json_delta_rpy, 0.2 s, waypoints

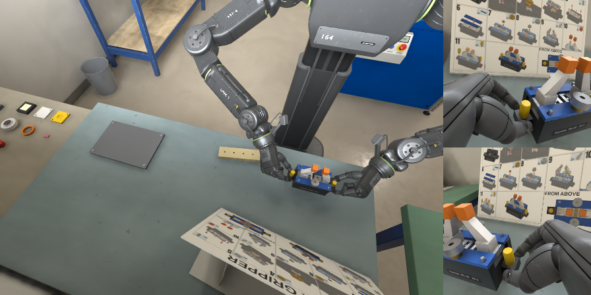R 508 -71 60, -2 76 -65, 100 2 0, 7, tips 13 26 104, 13 53 105, 5 38 53, -8 35 47, -18 35 43. L 505 54 60, 2 -77 -64, -100 -2 0, 6, tips 15 -27 104, 13 -54 105, 6 -38 52, -9 -36 47, -18 -35 43. Base. Camera 855 -166 677, -52 -18 -84, -30 95 -1

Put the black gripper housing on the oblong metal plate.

{"right": {"position": {"x": -0.3, "y": -0.5, "z": 1.0}, "rotation": {"roll": 0.0, "pitch": -0.1, "yaw": 0.1}, "grip": 0.00, "thumb": {"thumb_x": 2.0, "thumb_y": 21.4, "thumb_z": -8.6}, "index": {"index_x": 4.0, "index_y": -21.4, "index_z": -8.8}, "middle": {"middle_x": -0.1, "middle_y": -1.0, "middle_z": 1.4}, "ring": {"ring_x": -0.1, "ring_y": -0.7, "ring_z": 0.6}, "little": {"little_x": 0.6, "little_y": -0.9, "little_z": 0.0}}, "left": {"position": {"x": -0.2, "y": 1.0, "z": 0.8}, "rotation": {"roll": 0.0, "pitch": 0.0, "yaw": 0.1}, "grip": 0.00, "thumb": {"thumb_x": 4.7, "thumb_y": -21.8, "thumb_z": -8.9}, "index": {"index_x": 3.9, "index_y": 20.4, "index_z": -8.0}, "middle": {"middle_x": 0.0, "middle_y": 0.8, "middle_z": 1.0}, "ring": {"ring_x": 0.7, "ring_y": 1.4, "ring_z": 0.2}, "little": {"little_x": 0.5, "little_y": 0.8, "little_z": 0.7}}, "base": {"forward": -0.2, "left": 0.7, "turn_left": 0.0}}
